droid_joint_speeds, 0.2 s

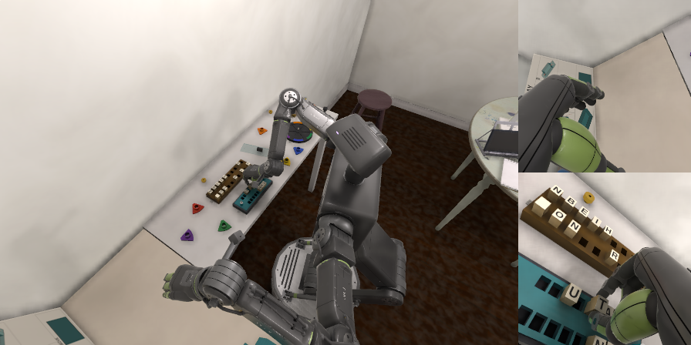R joints 109 22 -122 125 -124 81 -53, 426 -85 54, 4 -2 -100, 96 -29 4, 6, tips 16 32 124, 17 60 126, 6 45 63, -10 43 56, -22 42 51. L joints 29 110 7 94 109 -87 6, 350 491 380, 0 0 -100, -100 0 0, 96, tips 15 12 123, 21 -106 124, 4 -106 125, -13 -107 122, -28 -104 102. Torso joints 344. Base. Camera 131 643 1087, 21 -60 -77, -94 -33 0

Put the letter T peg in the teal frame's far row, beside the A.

[-0.06, -0.02, -0.04, -0.02, -0.07, -0.01, 0.04, 1.00, 0.000, 0.000, 0.000, 0.000, 0.000, 0.000, 0.000, 0.000, 0.000, 0.000, 0.000, 0.000, 0.000, 0.000, 0.000, 0.00, 0.00, 0.00, 0.00, 0.00, 0.00, 0.00, 0.00, 0.000, 0.000, 0.000, 0.000, 0.000, 0.000, 0.000, 0.000, 0.000, 0.000, 0.000, 0.000, 0.000, 0.000, 0.000, 0.000, 0.000, 0.000, 0.00]
